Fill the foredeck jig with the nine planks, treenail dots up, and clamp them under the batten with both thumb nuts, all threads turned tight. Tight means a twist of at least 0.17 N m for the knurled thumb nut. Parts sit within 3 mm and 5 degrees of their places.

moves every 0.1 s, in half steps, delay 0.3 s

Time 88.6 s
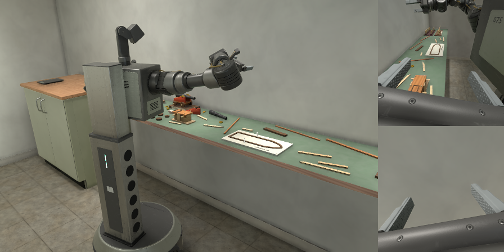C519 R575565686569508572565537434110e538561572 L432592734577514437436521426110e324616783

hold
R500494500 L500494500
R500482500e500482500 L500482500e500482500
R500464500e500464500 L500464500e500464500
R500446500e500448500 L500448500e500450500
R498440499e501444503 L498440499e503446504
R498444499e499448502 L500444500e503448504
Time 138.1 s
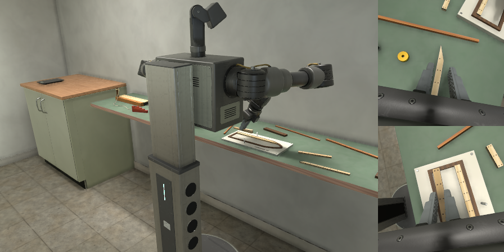C519 R563648637464586536570500571014e637569577 L531652696556577471455500411028e434573713

hold
hold
R500500500
L500502500
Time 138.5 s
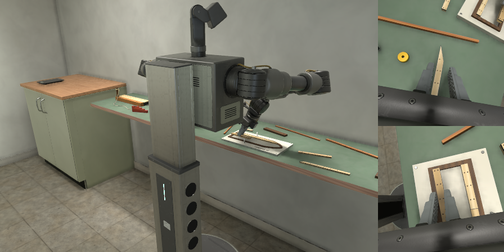C519 R563654637462586535568500573014e636574577 L531652696556578472455500411028e434573713

R501506498498502499500 L501516498
R501512498 L501530498
R501518498 L500536500
R500518500 L499532502501500498500
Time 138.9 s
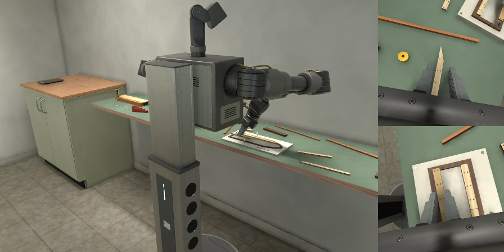C519 R563655637463586535569500572014e636574577 L531654696556578472455500411028e434574713

R496512498 L500526500
R495504497 L501520498
R494500499
L500504500
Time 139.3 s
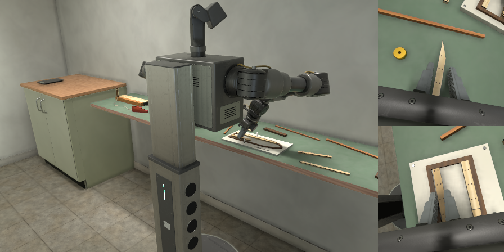C519 R563658637463586535569500572014e635577577 L531660696557577472455500411028e436577713

hold
R500500500
hold
hold
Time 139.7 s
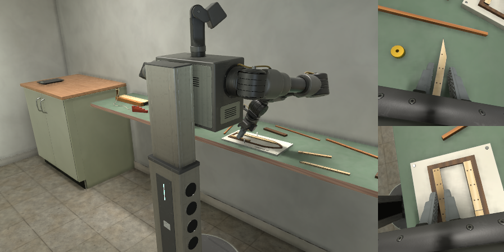C519 R562658637463586535569500572014e635577578 L531661696557577472455500411028e436577713

R500500500500500500514 L500500500500502500483
hold
hold
hold
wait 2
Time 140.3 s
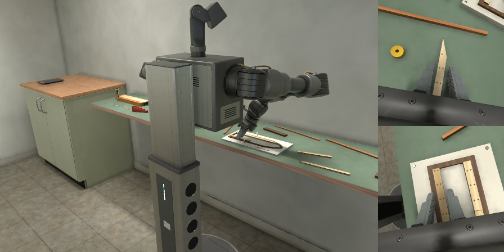C519 R562658637463586535569500572028e635577578 L531661696557577471454500411014e436577713

R498486499 L500486500500498500496
R498462499 L500462500
R512438491 L503432495500500500500
R535426478502498501500 L509408484
R564438458504494502500 L528414458500506500500
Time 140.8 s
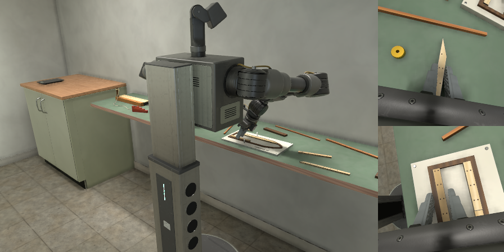C519 R562655637463586535569500572028e635575578 L531658696557577472455500411014e435576712

R590466440504490505500e553468388 L551446423500508500500
R608492429503490506500 L570478397499512502500
R614502426503490506500 L577494389499512502500e607514525
R614502426504488505500 L577498389500512500500e616516521
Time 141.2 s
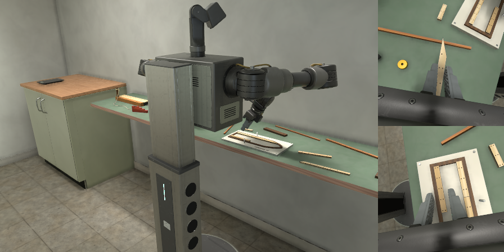C519 R575644628460585535566500575028e643566565 L537643686556577470452500412014e437572714

R612500425504488505500 L575500389500510500500e625520514
R612498425504488505500 L574500388498510499500e633524503
R611500427503490506500 L574500390500512500500
R614500426502490505500 L575500389500512500500
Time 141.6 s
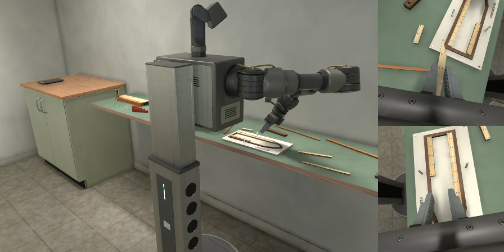C519 R595644615455583534561500579028e650564538 L551643667553577466446500416014e460575718

R612502425502490505500 L577498389501512498500
R611500427503488504500 L574500390500510500500
R609500427504488505500 L574498390500510500500e641508452
R602504431503490504500 L573500392500510500500e634506444
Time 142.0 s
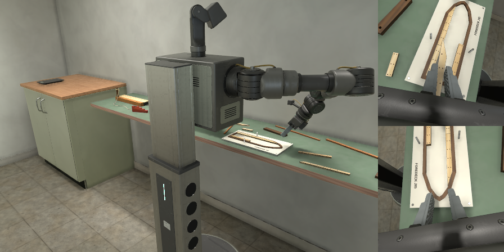C519 R617644601450580533555500583028e650562519 L566643645550577462439500420014e487580715

R590514440503492504500 L573504392501512498500e624506436
R565530456501494503500 L561516406498510499500
R538544477 L545532431498508499500
R514544492 L526548462
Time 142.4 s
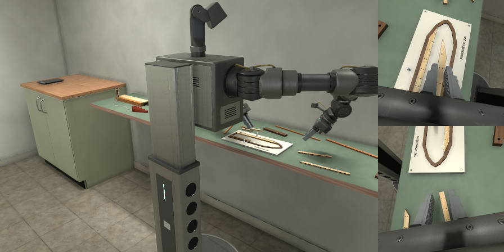C519 R639645586445577532549499587028e649561513 L582643621547577458433500426014e514581705

R500524500498498499500 L511554483
R497506501 L503544495
L499526497
R500500500
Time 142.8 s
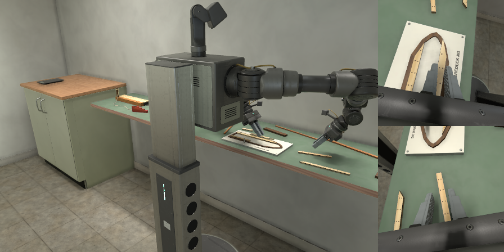C519 R642652584444577531548500588028e649564516 L587651614546577456431500428014e522589697

hold
hold
hold
hold
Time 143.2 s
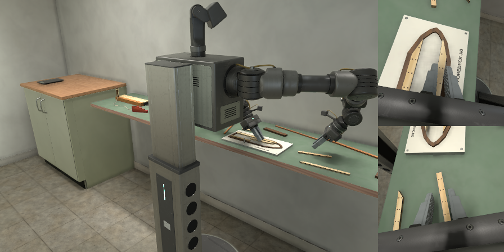C519 R642652584444577530547500588028e649564517 L587654614546577456431500427014e522592696

R500522500 L499506502
R500542500502500501500 L499512502502502501500
R501550498 L499518502
R501536498 L499516502
R500520500 L496512500500496500500
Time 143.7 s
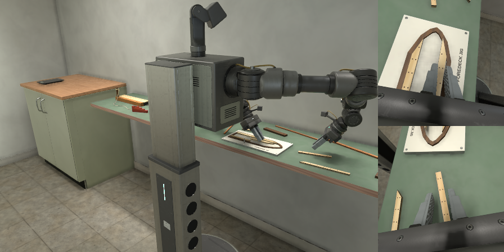C519 R642657584444577530547500588028e649566518 L587656614546577456431500428014e521592696

L491504500498494499500
L491500500
L493500501500502500500
hold
